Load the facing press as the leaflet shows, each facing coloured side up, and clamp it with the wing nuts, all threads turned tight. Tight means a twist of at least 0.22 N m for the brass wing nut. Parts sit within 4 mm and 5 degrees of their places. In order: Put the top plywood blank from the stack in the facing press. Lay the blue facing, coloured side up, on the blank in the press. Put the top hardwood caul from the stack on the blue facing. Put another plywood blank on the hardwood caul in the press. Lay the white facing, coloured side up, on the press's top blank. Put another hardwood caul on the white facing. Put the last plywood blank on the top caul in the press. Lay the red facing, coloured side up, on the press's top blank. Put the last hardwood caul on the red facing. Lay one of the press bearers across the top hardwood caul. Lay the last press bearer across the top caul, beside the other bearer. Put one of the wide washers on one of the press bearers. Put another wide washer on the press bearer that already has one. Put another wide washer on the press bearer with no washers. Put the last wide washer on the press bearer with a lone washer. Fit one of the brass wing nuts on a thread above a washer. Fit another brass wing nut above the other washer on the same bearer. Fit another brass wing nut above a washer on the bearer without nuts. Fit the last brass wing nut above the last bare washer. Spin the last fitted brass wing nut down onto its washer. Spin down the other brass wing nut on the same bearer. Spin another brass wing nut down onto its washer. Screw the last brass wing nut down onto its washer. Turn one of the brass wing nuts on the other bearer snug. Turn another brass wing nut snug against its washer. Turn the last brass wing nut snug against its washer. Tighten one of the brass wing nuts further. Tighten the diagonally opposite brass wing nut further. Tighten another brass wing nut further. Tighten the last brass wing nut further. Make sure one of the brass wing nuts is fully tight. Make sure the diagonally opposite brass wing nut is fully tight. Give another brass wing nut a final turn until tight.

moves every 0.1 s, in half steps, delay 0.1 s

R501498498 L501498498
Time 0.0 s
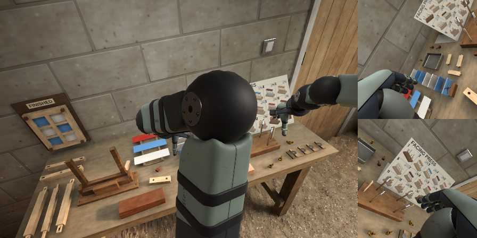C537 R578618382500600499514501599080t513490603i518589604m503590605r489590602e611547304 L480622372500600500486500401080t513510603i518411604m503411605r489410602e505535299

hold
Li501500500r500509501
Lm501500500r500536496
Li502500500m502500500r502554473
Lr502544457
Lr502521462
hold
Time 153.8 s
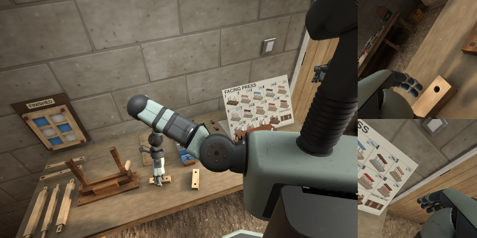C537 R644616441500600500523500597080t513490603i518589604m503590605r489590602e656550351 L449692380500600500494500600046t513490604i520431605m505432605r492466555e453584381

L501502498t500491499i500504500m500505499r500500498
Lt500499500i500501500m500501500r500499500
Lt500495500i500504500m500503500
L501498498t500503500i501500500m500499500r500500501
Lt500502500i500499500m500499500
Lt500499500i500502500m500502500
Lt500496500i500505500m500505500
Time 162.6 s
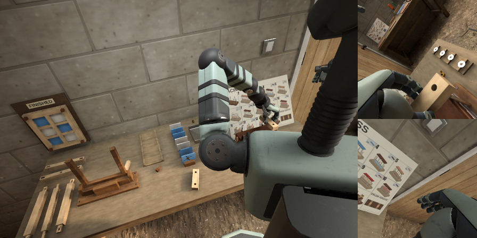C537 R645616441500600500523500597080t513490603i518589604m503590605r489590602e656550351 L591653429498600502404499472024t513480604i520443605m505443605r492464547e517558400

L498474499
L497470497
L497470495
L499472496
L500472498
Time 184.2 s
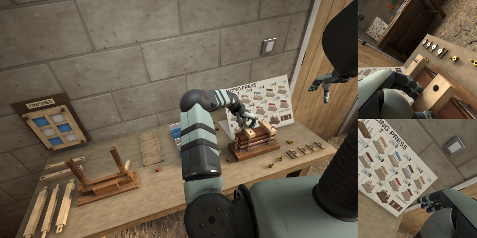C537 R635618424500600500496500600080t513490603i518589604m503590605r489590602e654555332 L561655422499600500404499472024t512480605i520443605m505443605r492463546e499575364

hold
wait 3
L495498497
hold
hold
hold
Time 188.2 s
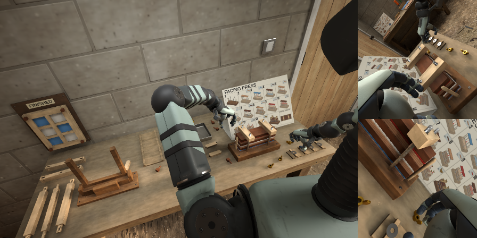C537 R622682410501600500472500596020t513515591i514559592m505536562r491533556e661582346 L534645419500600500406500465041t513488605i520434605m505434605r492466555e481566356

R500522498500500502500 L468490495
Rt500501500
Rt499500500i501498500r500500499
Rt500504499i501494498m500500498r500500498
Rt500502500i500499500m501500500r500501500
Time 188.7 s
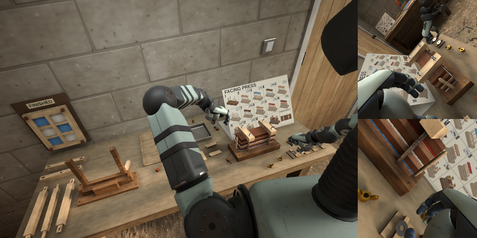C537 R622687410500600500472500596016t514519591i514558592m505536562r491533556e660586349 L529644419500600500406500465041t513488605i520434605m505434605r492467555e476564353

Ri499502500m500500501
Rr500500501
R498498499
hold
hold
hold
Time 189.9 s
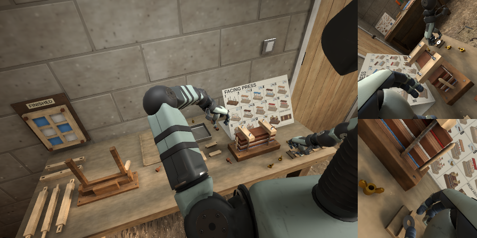C537 R624693409500600500472500596014t514521591i514559591m505536563r491534556e660589350 L529644419500600500406500465041t513488605i520434605m505434605r492466555e476564353

R500508498
R499504496
Ri500500501
hold
Rt501501501i500499501
Rt501505501i500496501
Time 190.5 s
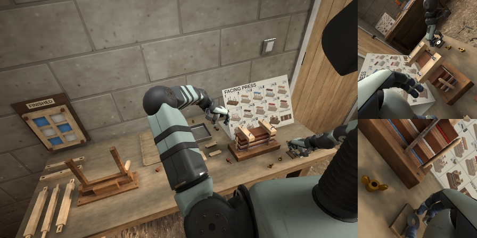C537 R623695410500600501472499596013t514521590i514558591m505536563r491534556e659591351 L529644419500600500406500465041t513488605i520434605m505434605r492466555e476564353

hold
Rt501504500i501495500
Rt500498500i500499500
Rt500501499i500497499m500500499r500500499
Rt500502499i500496499m500500497r500500497
Rt501503499
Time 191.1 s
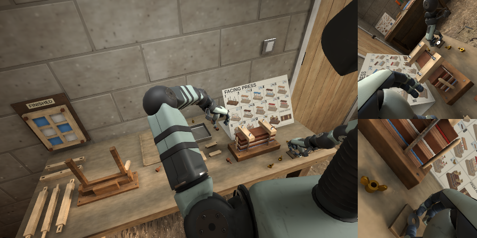C537 R623695410500600501472499596010t514523590i515555591m505536562r491534556e659591351 L529644419500600500406500465041t513488605i520434605m505434605r492466555e476564353

Rt501504499m500500497
Rm500500497r500500498
hold
Rm500500497r500500498
R501498494
R501492494m500500498r500500498
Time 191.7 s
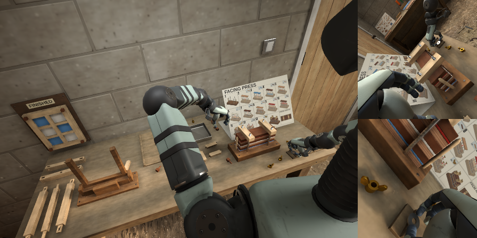C537 R623695410500600501472499596010t514523590i515555591m505537557r491534551e659591351 L529644419500600500406500465041t513488605i520434605m505434605r492466555e476564353

R501486496
R500478498t500504499i501496498m500501498r500501498
R498464500
R497450505r500501499
R494432518500502498500r500501499
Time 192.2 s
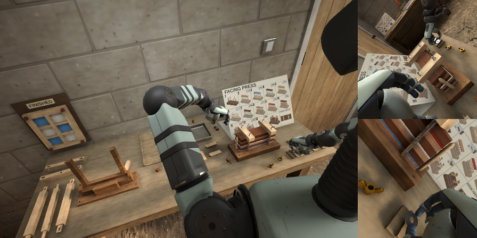C537 R624690410500600500472500596009t515524591i515554591m505537554r491535549e660588349 L529644419500600500406500465041t513488605i520434605m505434605r492466555e476564353

R490422535500504498500
R482418562500506500500
R475422584500510500500t499503498i500497499m500500501
R463428587500512500500t499502499m500500502r500500501e440478543
R451436578500512500500r500499502
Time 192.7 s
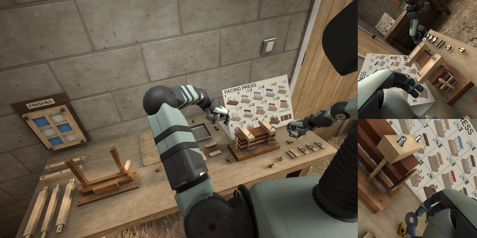C537 R620671423500600500476500597009t515524591i515554591m505537554r491535548e654577351 L529644419500600500406500465041t513488605i520434605m505434605r492466555e476564353

R436438557502510500500t500502499i500498499m500499502
R419436540502510500500 L499498496
R404440521502510500500
R401450506502508500500
R416472500
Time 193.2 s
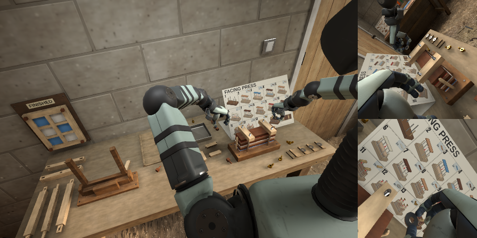C537 R602655437500600501486499599009t514524590i515554591m505536557r491535550e636570360 L529644419500600500406500465041t513488605i520434605m505434605r492466555e476564353

R438496499500504500500
R467518498
R489528498
R501520498
R501506498
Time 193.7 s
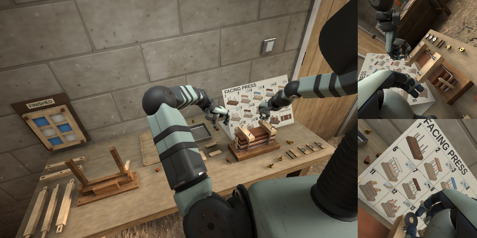C537 R588655438500600501489499599008t514524590i515554591m505536557r491535550e626570363 L528644419500600500406500465041t513488605i520434605m505434605r492466555e476564353

hold
hold
hold
hold
R501500498
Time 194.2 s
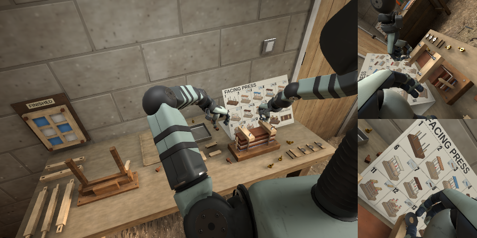C537 R588656438500600501489499599008t514524590i515554591m505536557r491535550e626570364 L529644419500600500406500465041t513488605i520434605m505434605r492466555e476564353

R503500497
hold
hold
hold
R510500498
R516500496
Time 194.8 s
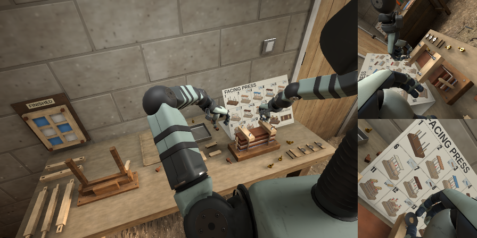C537 R588656438500600501489499599008t514524590i515554591m505536557r491535550e626570364 L529644419500600500406500465041t513488605i520434605m505434605r492466555e476564353

R514500497
hold
R501502498
R500508500
R500508500
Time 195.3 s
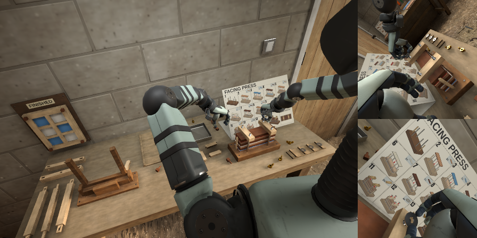C537 R591657438500600501489499599008t514524590i515554591m505536557r491535550e628570363 L529644419500600500406500465041t513488605i520434605m505434605r492466555e476564353

R502508500
R502506500
R500508498
R500510498i500498500m500500501r500500501
R500512498
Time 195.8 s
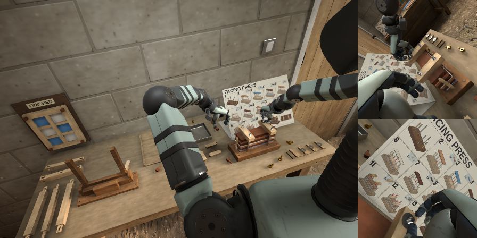C537 R591660438500600501489499599006t514526590i515552590m505536557r491535550e628572364 L529644419500600500406500465041t513488605i520434605m505434605r492466555e476564353

R500508498t500501501i500499501m500500506r500499505
Rt500503501i500496501r500499505
hold
Rt500503500i500496500
Rt500498500i499504500
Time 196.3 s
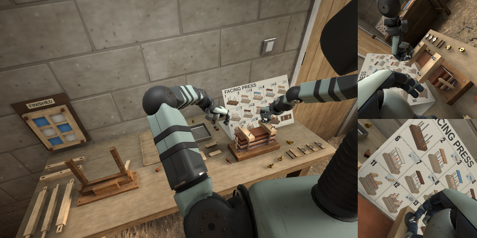C537 R591661438500600501489499599001t514528590i515549592m505536562r491533555e627573364 L529644419500600500406500465041t513488605i520434605m505434605r492466555e476564353

Rt500493501i499510500
R501500496t500489501i498514500
Rt500489501i498512500
Rt500491501i499504500
Rt500498500i500499500
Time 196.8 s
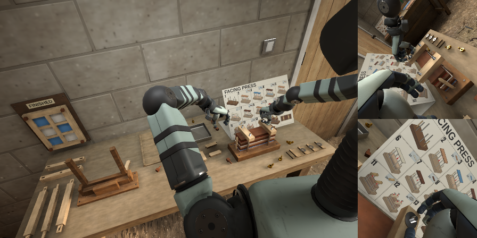C537 R591661438500600501489499599018t514518591i514562591m505536563r491534555e627573364 L529644419500600500406500465041t513488605i520434605m505434605r492466555e476564353

R500494498t500501500i500497500
R501480498t500503499
R503464497t500502500e508490492
R514458488t500502500i500499500
R526464481500498500500
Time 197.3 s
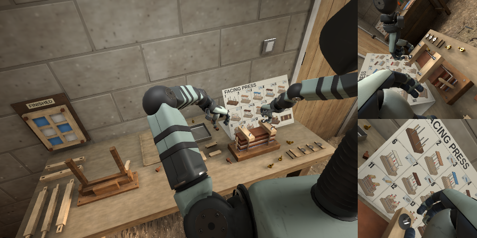C537 R591656438500600501489499599016t514519590i514559591m505536563r491534555e628571363 L529644419500600500406500465041t513488605i520434605m505434605r492466555e476564353

R545484473500496500500
R559506465500494500500
R576528457500492500500
R589546450500490500500
R594560446498488500500
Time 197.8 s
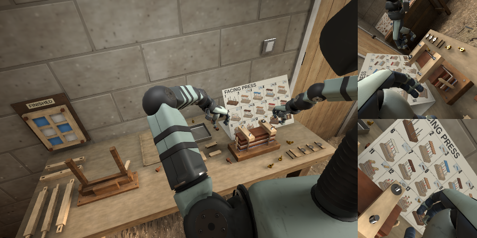C537 R606657429500600501484499599015t514520591i514559591m505536563r491534555e641569356 L529644419501600500406500465041t513488605i520434605m505434605r492466555e476564353

R594566446498488500500
R592572447500488500500
R586574448500488500500
R570572458500492500500e545552473
R551566471500494500500e529548485
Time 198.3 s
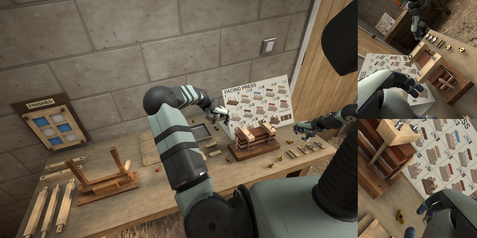C537 R631676416500600500474500596015t514520591i514559591m505536563r491534555e661579345 L529644419500600500406500465041t513488605i520434605m505434605r492466555e476564353

R529554483
R510540491
R499520496
R496506499
R498498499
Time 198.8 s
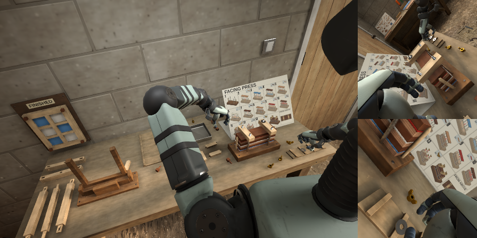C537 R636687413500600500472500596015t514520591i514559591m505536563r491534555e665588344 L529644419500600500406500465041t513488605i520434605m505434605r492466555e476564353

hold
hold
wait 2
R495496497
hold
hold
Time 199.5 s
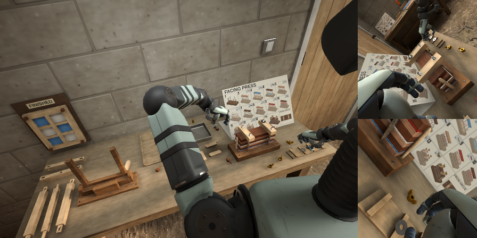C537 R636687413500600500472500596015t514520591i514559591m505536563r491534555e665588344 L529644419500600500406500465041t513488605i520434605m505434605r492466555e476564353

R500498498
hold
R501504498i500499500
R503516495t500503499i500497499m500500498r500500499
R503526495t500500499i500499500m500500499r500501500
R503530497t500499500i500501500m500500501
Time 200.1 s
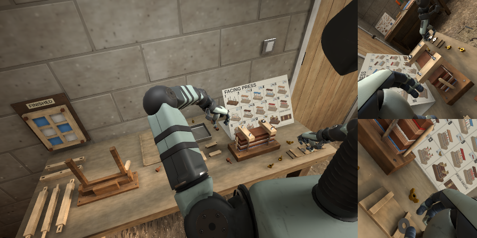C537 R636689413500600500472500596013t514521590i514557591m505536562r491534555e665589344 L529644419500600500406500465041t513488605i520434605m505434605r492466555e476564353

R501530498t500499501m500500501r500500501
R500524498500502500500
R498514499
hold
Ri500500501
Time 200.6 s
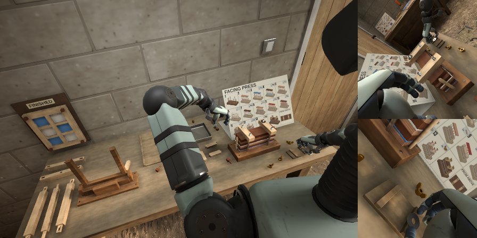C537 R637695413500600500472500596014t514521590i514558591m505536562r491534556e663592347 L529644419500600500406500465041t513488605i520434605m505434605r492466555e476564353

hold
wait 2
Rt501501500i500499501
Rt500505500i500496501
hold
Ri500496501
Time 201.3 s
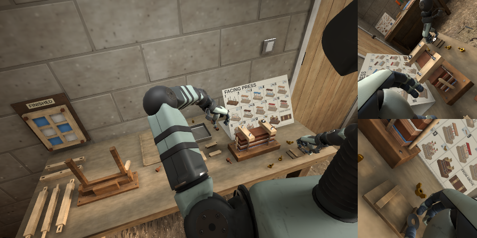C537 R637695413500600500472499596012t514522590i514557591m505536562r491534556e663592347 L529644419500600500406500465041t513488605i520434605m505434605r492466555e476564354

Rt500499500i500499500
Rt500501499i500497499m500500499r500500498
Rt501502499m500500497
Rt501503499i501496499r500500497
Rm500500497
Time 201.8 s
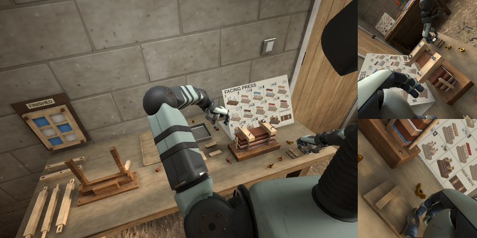C537 R636695413500600501472499596010t514523590i515555591m505536561r491534554e663593347 L529644419500600500406500465041t513488605i520434605m505434605r492466555e476564353

Rm500500497r500500498
Rr500500498
hold
R501498494m500500497r500500498
R501492494
R499486496
